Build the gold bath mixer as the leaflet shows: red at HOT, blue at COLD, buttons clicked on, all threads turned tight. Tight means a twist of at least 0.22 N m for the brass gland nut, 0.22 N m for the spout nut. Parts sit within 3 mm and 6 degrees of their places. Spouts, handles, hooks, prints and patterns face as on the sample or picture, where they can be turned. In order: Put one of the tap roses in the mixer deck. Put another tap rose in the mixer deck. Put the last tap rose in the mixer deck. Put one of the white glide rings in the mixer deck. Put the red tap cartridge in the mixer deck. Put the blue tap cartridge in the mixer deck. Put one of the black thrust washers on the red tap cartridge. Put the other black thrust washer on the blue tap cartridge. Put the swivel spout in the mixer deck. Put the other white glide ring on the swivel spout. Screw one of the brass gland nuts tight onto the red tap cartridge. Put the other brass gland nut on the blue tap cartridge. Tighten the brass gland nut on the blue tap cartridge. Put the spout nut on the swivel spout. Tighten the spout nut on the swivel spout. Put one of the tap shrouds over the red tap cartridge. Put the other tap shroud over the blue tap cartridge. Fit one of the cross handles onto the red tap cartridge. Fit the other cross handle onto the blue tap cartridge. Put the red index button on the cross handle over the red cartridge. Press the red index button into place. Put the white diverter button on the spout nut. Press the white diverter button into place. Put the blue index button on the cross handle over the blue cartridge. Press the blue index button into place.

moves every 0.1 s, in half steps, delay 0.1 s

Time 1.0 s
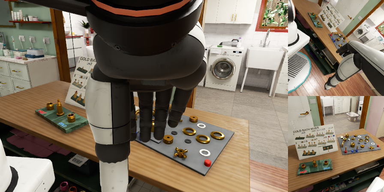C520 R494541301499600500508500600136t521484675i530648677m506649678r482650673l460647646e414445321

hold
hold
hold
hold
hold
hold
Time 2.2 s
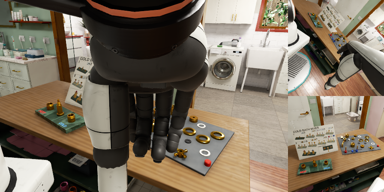C520 R494541301500600500508500600100t521484675i522648676m508564617r485558618l469561629e414445320

Rm500499494r501500488l500500474
Rr501500497l501499495
Rm500500499r500500498l501500497
R504500509t500505501i500488502l501501497
R515500524t500510501i500482502
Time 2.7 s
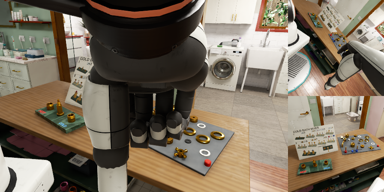C520 R494541301500600500508500600099t521484675i521647676m509562605r486557594l470554586e415445320

R528502541500502500500t500512501i500483501
R540504560500504500500t500513500i500487500
R549504573500504500500t500512500i500487500
R559504585502506500500t500512500i500487500
R562506590502506498500t500513500i500487494
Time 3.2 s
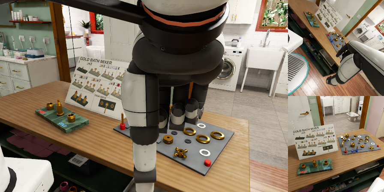C520 R504542315498600500511500599065t522505677i522620678m509562605r486557594l470555585e418446319

R563506592502506498500t500512500i500488486
R562504590502506498500t500510499i500495491
R563504592503508497500t500509494i500498493
R563504592503508497500t500510485
R562504590503508497500t501511497i501492498m500500499r500501499l500501499
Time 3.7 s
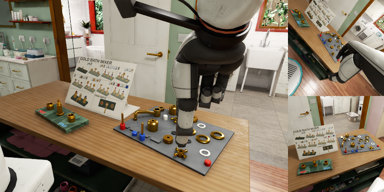C520 R522544340495600500517501599039t522523673i522606665m509562605r486557594l470555585e429447320

R563504592505508497500t500495505i500500499m500500501r500501500l500501500
R561506592504508499500t500499498m500500501
R562506590502510498500t500508493i501495499m500500499r500500499l501500499
R562504590503510497500t500523489i502483496m500499495r500500496l501500496
R561504592505508497500t499500497i500501500m500500499r500500501l500499500
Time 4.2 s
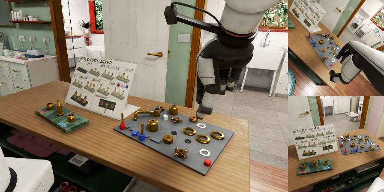C520 R539546365493600501525501597027t523532665i523599663m509562605r486557593l470556584e444451325

R562504590505508497500t499491498i498510502m500500502
R562504590502508498500i498511502
R562504588502508498500
R562506590505510497500
R562506590505510497500
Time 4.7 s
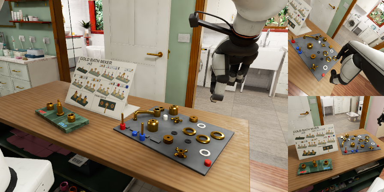C520 R556548389492600502531501595034t522528662i522605663m509562605r486557594l469555584e460460333

R560512589504508499500
R562522588502506498500
R559538583503508497500
R553550576505508497500
R546564568505506497500
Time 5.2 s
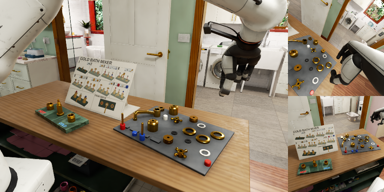C520 R573555413491599504538500593034t522528662i522605663m509562605r486557594l469555584e476477345

R542580557503506497500
R533590546502506498500
R525598534
R519602525503502497500
R513602515
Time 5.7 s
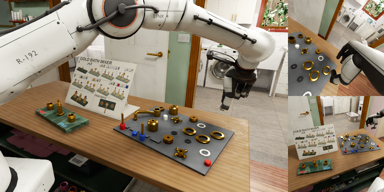C520 R582579426490599504541500591034t522528662i522605663m509562605r486557594l469555584e486496353

R506592508
R504574501
R500550498
R500522498
hold
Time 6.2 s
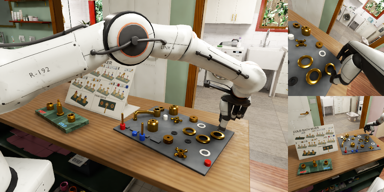C520 R583600428491599505542499591034t522528662i522605663m509562605r486557594l469555584e489505354

R498496498
hold
R497500497
R495502493
R492502490
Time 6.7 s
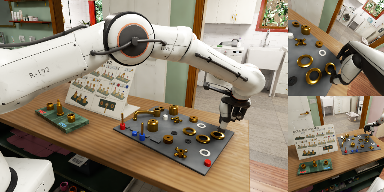C520 R583600428491599505542499591034t522528662i522605663m509562605r486557594l469555584e489504354

R492502490
R492502490
R495504493
R497506497
R498510500
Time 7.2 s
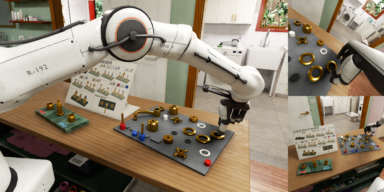C520 R582601426491599506542499591034t522528662i522605663m509562605r486557594l469555584e489502353

R498508500
R498508500
R498508500
R498508500
R496508499
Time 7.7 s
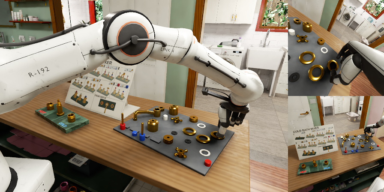C520 R582604426491599505542499591034t522528662i522605663m509562605r486557594l469555584e489504353

R497508497
R498510498
R498508500
R498508500
R498508500
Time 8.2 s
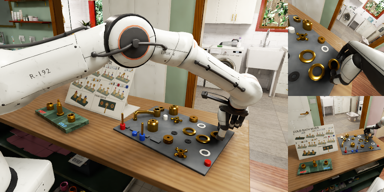C520 R582608426491599505542499591034t522528662i522605663m509562605r486557594l469555584e490505354

R498508498
R498508500
R498498500t499500500
hold
hold
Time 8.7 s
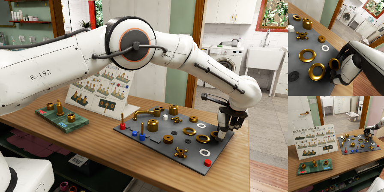C520 R582609426491599505542499591034t521528662i522605663m509562605r486557594l469555584e490506354

Rt501500500
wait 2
R497500497t501503495i501497494
R497504497t502505493i502495493
Ri501496495
Rt501503498i501496499
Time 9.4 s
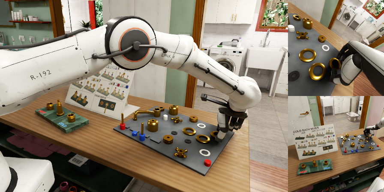C520 R582610426491599505542499591028t523532655i523601657m509562605r486557594l469555584e490506354

Rt499502503m500500499r500500499
R498494500i500496499m500500497r500500497l501501498
Rt500505500i501495497m500500496r500500496l501501497
Rm500500496r500500496l501501497
Rt501507496i501494498m500500497l500501498
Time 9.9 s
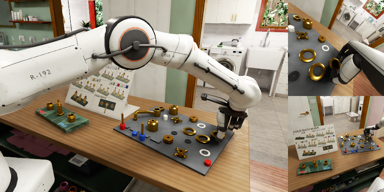C520 R582609426491599505542499591028t523531658i524600656m509562601r486557590l470556581e490506354

Rm500500498r500501498
R498496498t501508496i501493498m500500498r500501498l500500499
Ri501492497l501500499
hold
R498496500t500510497i501490497m500500499r500500499l501500499
hold
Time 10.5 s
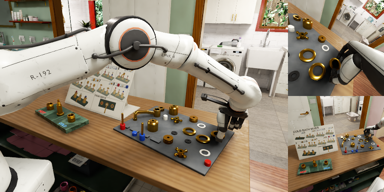C520 R582609426491599505542499591028t523531656i523601657m509562597r486558587l470557579e490506354

R498496500t501511496i502489496m500500498r500501498l500500499
hold
Rt501512496i502488496l500501499
hold
Rt501514495i502487495m500501499r499500499l501500499
hold
R498496500t501515495i502486495m500500498r500500499l500500499
hold
Rt501516495i503484494m500500499r500501498l501501499
R498496498
Rt501517494m500501499l501500499
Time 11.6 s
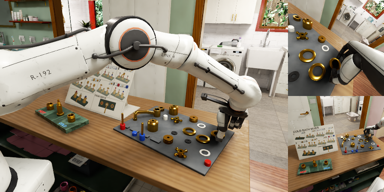C520 R582609426491599505542499591028t523532656i524601657m509562594r486560583l470558576e490506354

Rt501518494i502483493l500500499
hold
Rt502519494i503481493m500500499r500501499
hold
R496494499t502521493m500500498r500501498l501501499
Ri503480492
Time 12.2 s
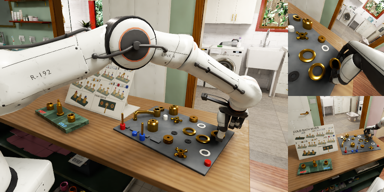C520 R582609426491599505542499591029t523532656i523600657m509563592r486560582l469558575e490506354

R496494499
Rt502522492i504479491m500500499l500500499
R498496498
Rt502524491i504478490r499500499l500500499
hold
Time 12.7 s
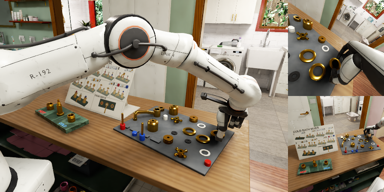C520 R582608426491599505542499591029t523532656i524601657m509563591r486561581l469559573e490505354

R498494500i504477490m500501499r500501499
R498492500
R498490500
R496480499
R496466499
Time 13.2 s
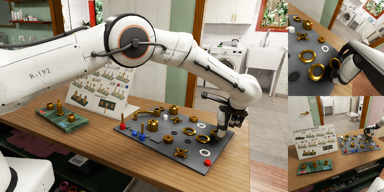C520 R582606426491599505542499591029t523532656i524601657m509564590r486561580l469559573e489504353

R490448500
R475432501
R456424504500498500500
R432430509500496500500
R411444511500494502500
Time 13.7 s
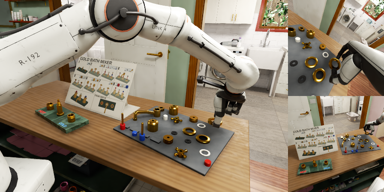C520 R573590427492599506541498591029t523532656i524601657m509564590r486561580l469559573e481488352

R399458512500492502500
R394472515500490502500
R392484516500490502500
R392492514499490504500
R390496516499488504500
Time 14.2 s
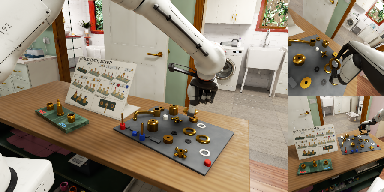C520 R545583431491599505534498594029t523532656i524601657m509564590r486561580l469559573e465469351

R392498516499488504500
R392498514500488502500
R390498514500488502500
R394498515499488504500
R392500514499488504500
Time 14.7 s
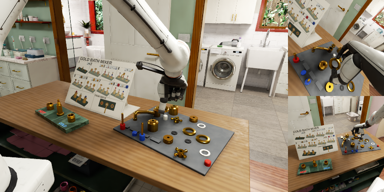C520 R515583435490599504523498597029t523532656i524601657m509564590r486561580l469559573e451459350

R392498516502488502500
R392498514502488502500
R392498514500488502500
R392498516499488504500
R392498516501488504500
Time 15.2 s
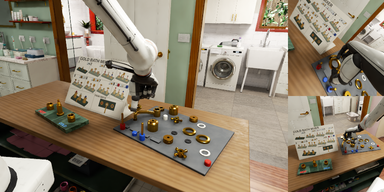C520 R486583440489599503513498599029t523532656i524601657m509564590r486561580l469559573e438453348

R394498515502488502500
R396498515500488502500
R392498516500488502500
R394498515502490502500
R394498515502490502500
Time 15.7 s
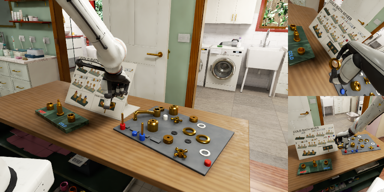C520 R456583444488599502502498600029t523532656i524601657m509564590r486561580l469559573e427450346

R394500515502490502500
R392504514499490504500
R394508515500492502500
R400514514502492502500t504524491i503477490m500500499r499500499l500500499
R405524513502492502500
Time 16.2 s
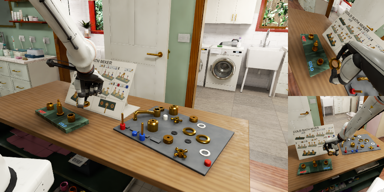C520 R427585448488599500493499600029t523532656i524600657m509564589r486561580l469559573e420449346

R426534510
R451542507502498502500
R479536503
hold
R502500498
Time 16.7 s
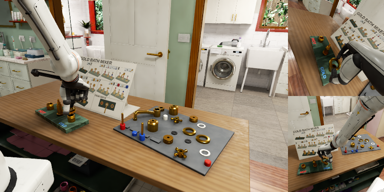C520 R416594450487599500491499600029t524532656i523600657m509564589r485561579l468559572e419451353

hold
hold
hold
hold
R502500498
hold
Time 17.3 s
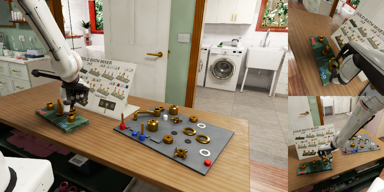C520 R416594450487599501491498600029t524532656i523600657m509564589r485561579l468559572e419451353

hold
hold
R501500496t501524491
R504502493500500498500
R506504491501500496500
R506504491501500494500
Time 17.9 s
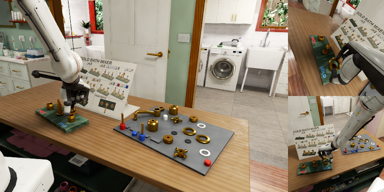C520 R417595449488599501491498600029t523532656i523600657m509564589r485561579l468559572e419451353

R503506495
R500508498
R500508498
R500508498
R500508498
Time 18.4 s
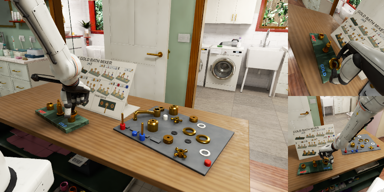C520 R417598448490599501491498600029t523532656i523600657m509564589r485561579l468559572e419452355

R500508498
R500508498
R500508498
R500508498500500502500
R500508498
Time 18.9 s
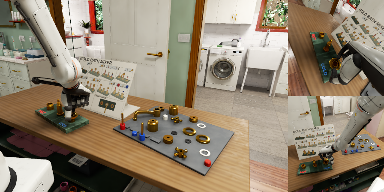C520 R417600448489599501491498600029t523532656i523600657m509564589r485561579l468559572e420453357

R502508500
R500508500
R500508498
R500508498
R500508498
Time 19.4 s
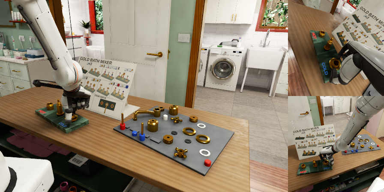C520 R417603448489599501491498600029t523532656i523600657m509564589r485561579l468559572e420454360

R500508498
R500508498
R500508498
R500508498
R500508498
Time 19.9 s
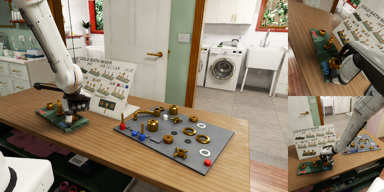C520 R417606448489599501491498600029t523532656i523601657m509564589r485561579l468559572e421455362

R500498498
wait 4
R500496498t501520494i503481493
Rt500508498i501492498
Rt500500501i500500501
R500496498t498499503i499501503
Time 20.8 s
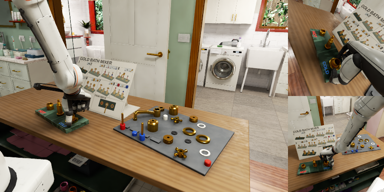C520 R417606448489599501491498600029t523532656i523600657m509564589r485561579l468559572e421455362

R500494500t498498504i499502504
R500490498t497498503i499503504
R500476498t498498502i499502503m500498507r500498506l501498505
R502460498m500499508l501498504
R513442497t500499501i500501500m500500508r501496506l501498508
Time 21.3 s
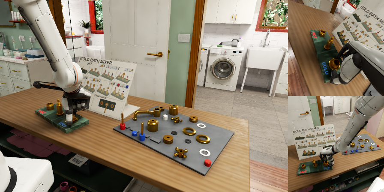C520 R417602448489599501491498600033t520529661i522604663m509563593r485559583l469557575e420453357

R528434492t502499501i500501500m500500508r500498507
R556442486500504500500m500499507r500499506
R584456480500510500500m500499506r500501505l501500502
R601474478498512502500r500500503l501500502
R606484477498512502500r500500502l501500502
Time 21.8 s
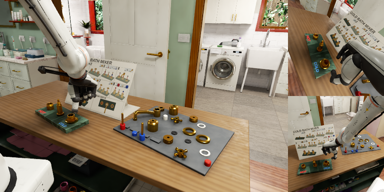C520 R432588445489599502496497600034t522528662i522605663m509562605r486557592l469556582e422449345

R604492476498512500500l500499502
R604496476498514498500
R603498478498516498500
R606500477500516498500
R604500476500516498500l501500500
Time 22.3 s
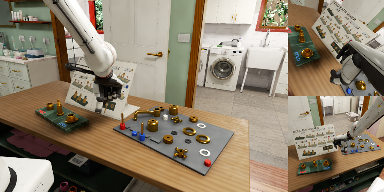C520 R460586440489599503509498600034t522528662i522605663m509562605r486557594l469555584e429450345

R604500476498516500500
R604500476498516498500
R604502476498518498500
R603500478498518498500
R601498478500518498500
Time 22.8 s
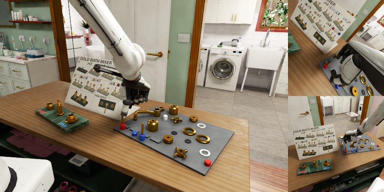C520 R489586434489599504525499597034t522528662i522605663m509562605r486557594l470555584e439453346

R601498478500518498500
R601500478498516498500
R603500478498516498500
R603498478500516498500
R601498478501516496500
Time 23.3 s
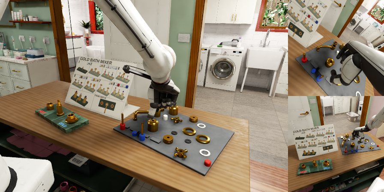C520 R518586428489599505539499592034t522528662i522605663m509562605r486557594l470555584e451459347

R601500478499516496500
R601506478500516498500
R601510480500514498500
R599520479500512498500
R595528480501512496500
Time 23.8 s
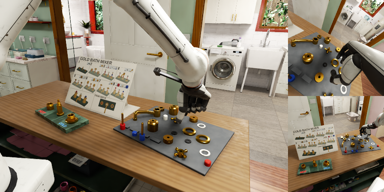C520 R546588422490599507551499586034t522528662i522605663m509562605r486557594l470555584e465468348

R582546482501510496500
R564558488501508496500
R539562492
R515552497
R502528500
